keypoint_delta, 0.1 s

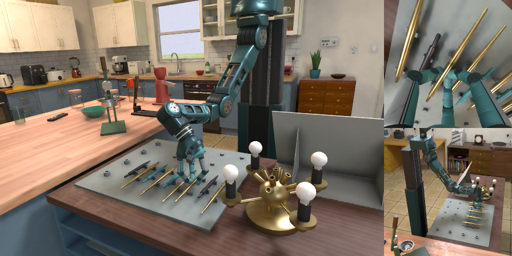R -23 437 751, 2 100 -1, -87 2 49, 5, tips 0 -19 153, 6 3 149, -5 3 148. Base. Camera 481, -2 31 95, 100 6 0

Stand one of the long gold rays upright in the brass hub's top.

R500487500526498485474500514t500536476i467481467m530483471 B500500500
